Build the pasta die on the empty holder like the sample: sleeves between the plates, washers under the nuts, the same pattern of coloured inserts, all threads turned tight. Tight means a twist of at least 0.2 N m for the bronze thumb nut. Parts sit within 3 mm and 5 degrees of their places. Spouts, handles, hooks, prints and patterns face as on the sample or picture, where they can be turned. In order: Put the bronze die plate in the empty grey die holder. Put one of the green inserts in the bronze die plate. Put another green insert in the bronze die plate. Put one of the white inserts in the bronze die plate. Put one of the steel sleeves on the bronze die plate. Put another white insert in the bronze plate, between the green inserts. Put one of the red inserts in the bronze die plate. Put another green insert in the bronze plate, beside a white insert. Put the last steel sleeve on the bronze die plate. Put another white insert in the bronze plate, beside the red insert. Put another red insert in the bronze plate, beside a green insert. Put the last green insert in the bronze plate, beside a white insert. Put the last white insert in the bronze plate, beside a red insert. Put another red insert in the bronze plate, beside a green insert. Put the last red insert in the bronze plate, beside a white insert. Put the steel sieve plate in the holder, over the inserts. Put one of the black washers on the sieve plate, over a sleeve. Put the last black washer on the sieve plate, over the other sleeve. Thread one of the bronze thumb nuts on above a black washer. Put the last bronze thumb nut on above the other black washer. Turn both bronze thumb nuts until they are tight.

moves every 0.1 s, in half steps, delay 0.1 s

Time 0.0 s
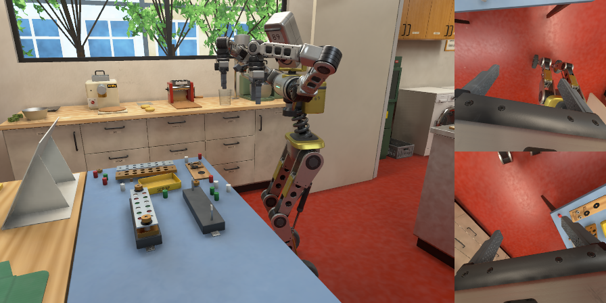C518 R494544649500600500507500400110e517501716 L528551573500600500493500600110e590508537

hold
B500500501
B501500505
B503500510
B504500515
B505500520
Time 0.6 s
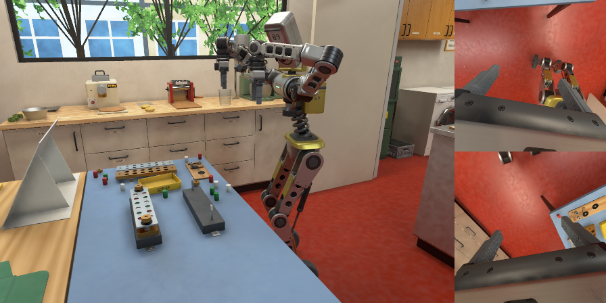C518 R493544647500600500509500400110e514501714 L529551571500600500491500600110e592508537

B506500525
R500500498 B507500530
B508500534
L500500498 B510501539
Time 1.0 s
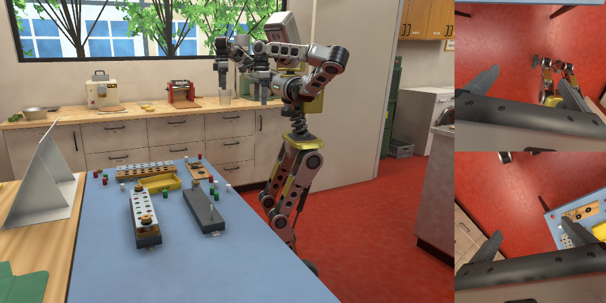C518 R492544638500600500517500401110e507501706 L534551566500600500483500599110e600508537

B511501543
B512500547
L502500500 B512500551
B513501555
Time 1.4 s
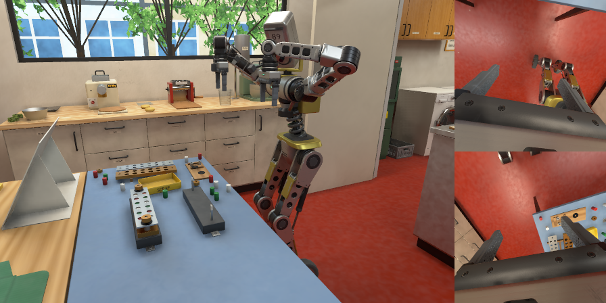C518 R490544623500600500530500405110e496501692 L543551558500600500470500595110e613509539

B515501559
R500500498 B516501563
B516501566
B516501568
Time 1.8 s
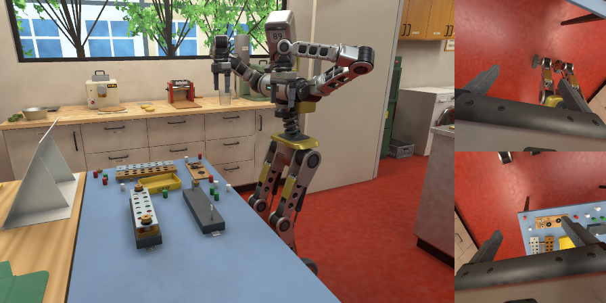C518 R492544603500600500548500412110e484501671 L556551549500600500452500588110e629509543

B517501571
B518501574
B519501577
B520502578
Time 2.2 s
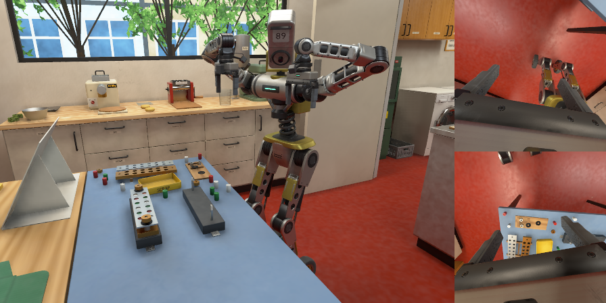C518 R500544581500600500566500425110e476501645 L574551542500600500434500575110e647509553

B520502580
R502500498 B520501582
B520501583
B520502583
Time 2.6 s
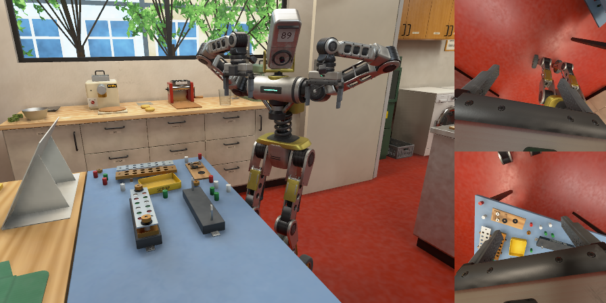C518 R513544558500600500583500444110e475501614 L595551539500600500417500556110e663509568

B521502584
B521502585
B521501585
B520501584
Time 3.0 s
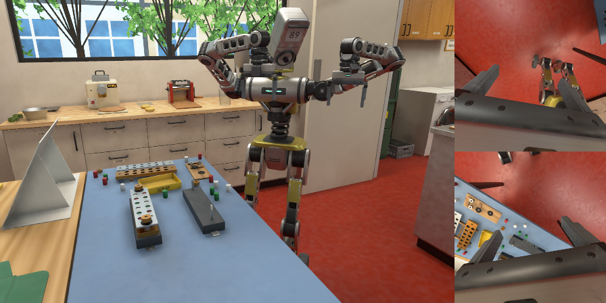C518 R536544536500600500596500470110e482501582 L620551542500600500404500530110e675509587

B520502583
R500500500 B520502583
B520501582
B520501580
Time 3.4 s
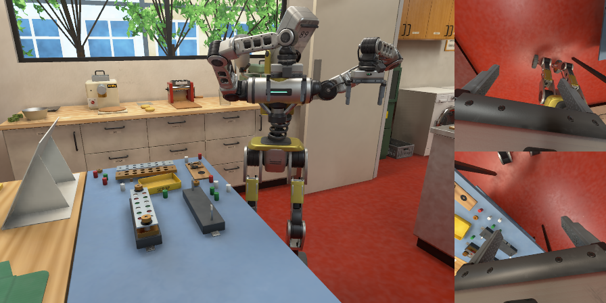C518 R558544525500600500600500493110e496501555 L638551549500600500400500507110e682509608

B520502578
B519502577
B518501575
B517501572
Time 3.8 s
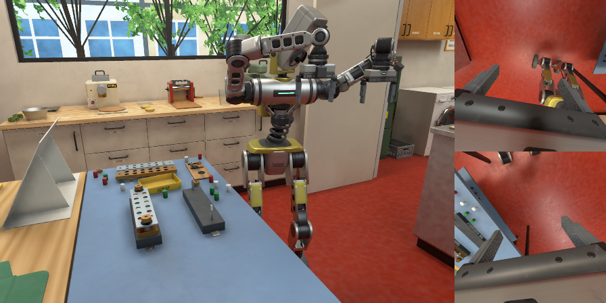C518 R582544519500600500599500517110e516501533 L654551561500600500401500483110e683509629

B517501569
B516501566
B516501562
B515501559
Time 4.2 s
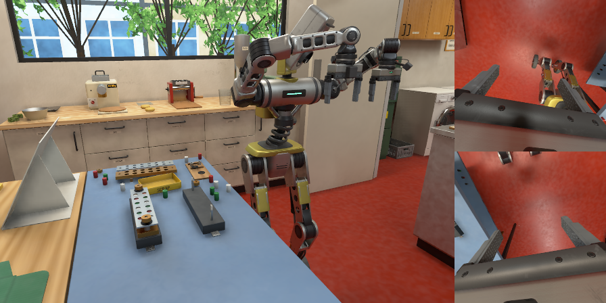C518 R605544518500600500593500537110e536501518 L666551575500600500407500463110e680509647

R498500500 B514500556
B512500552
B511501548
L500500500 B511501543
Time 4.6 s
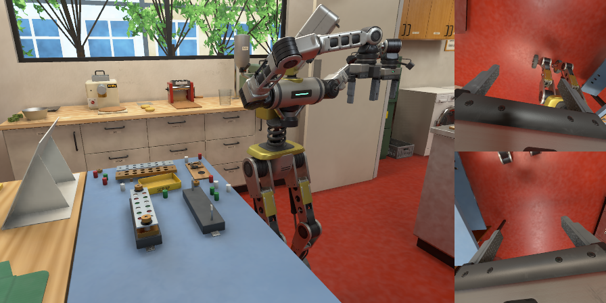C518 R622544521500600500585500552110e554501509 L673551587500600500415500448110e675509660

B510500539
B509500535
B507500530
L500500500 B506500525
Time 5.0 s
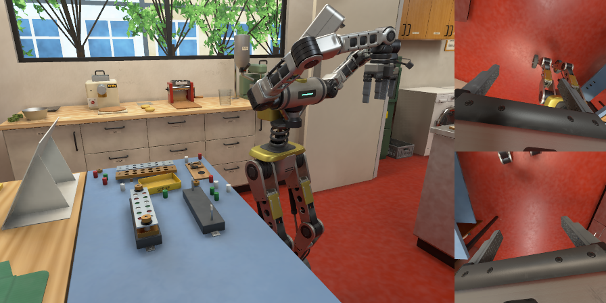C518 R634544525500600500578500562110e567501505 L677551596500600500422500438110e671509668

B505500521
R498500498 B504500516
B503500511
B501500506
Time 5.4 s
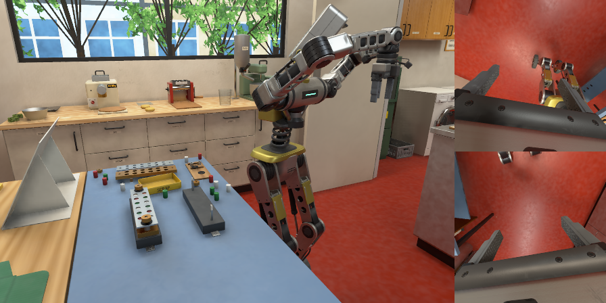C518 R640544527500600500575500567110e573501504 L678551601500600500425500433110e668509672

B501500501
B502500495
L500500498 B503500489
B505500484
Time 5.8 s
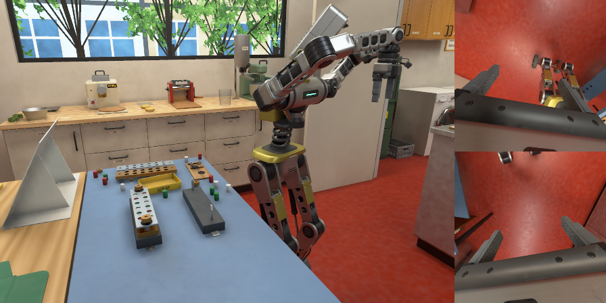C518 R640544526500600500575500566110e572501503 L679551600500600500425500434110e669508670

B508500478
B510500473
R500500498 L500500498 B512500467
B514500462
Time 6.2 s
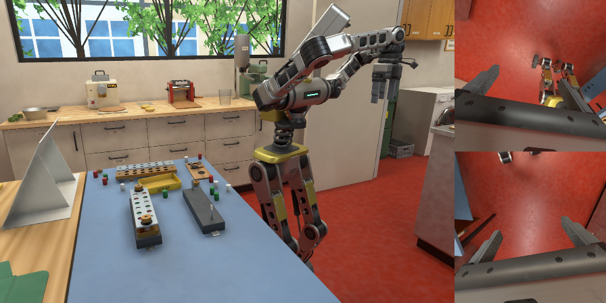C518 R637544518500600500580500561110e567501500 L681551589500600500421500439110e678508658

R498500500 L498500498 B515499457
B516499452
B518499448
B520499443
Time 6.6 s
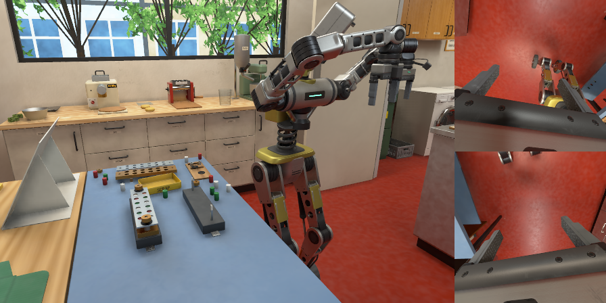C518 R629544504500600500587500549110e556501496 L682551568500600500413500451110e689508636

R500500498 B522499439
B523499435
B524498432
B525498429
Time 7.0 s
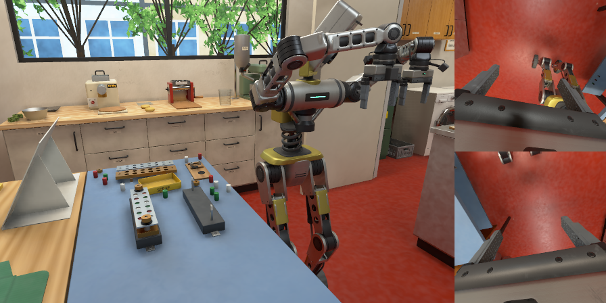C518 R615544487500600500595500531110e542501492 L680551539500600500405500469110e700508603

B526498426
L500500498 B527498423
B528498421
R498500500 B528498419
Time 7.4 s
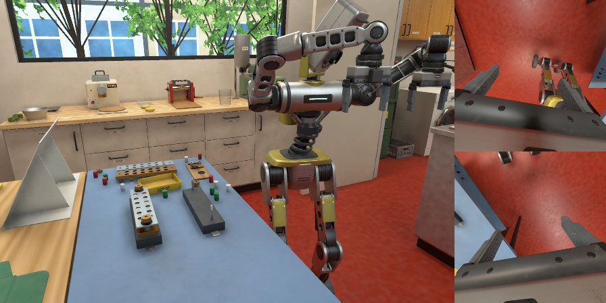C518 R594544470500600500600500508110e524501492 L670551506500600500400500492110e704508563

B528498418
B529498417
B529498417
B529498417
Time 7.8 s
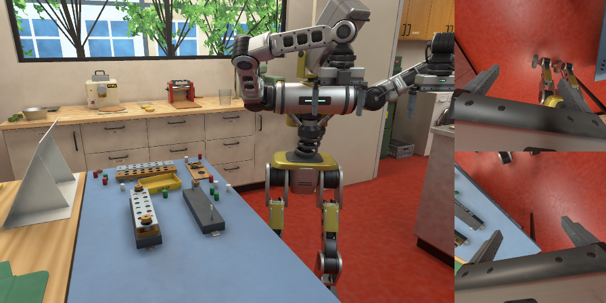C518 R568543458500600500599500483110e506501497 L650551473500600500401500517110e698508519

B529498416
B530498417
B529497418
B528497419
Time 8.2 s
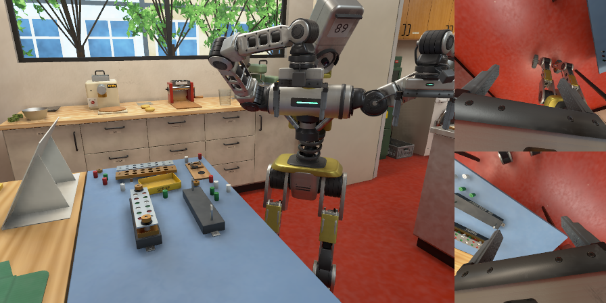C518 R539544452500600500591500458110e489501506 L623551446500600500409500542110e680508478

B527498421
B527499423
B526498426
B525498429
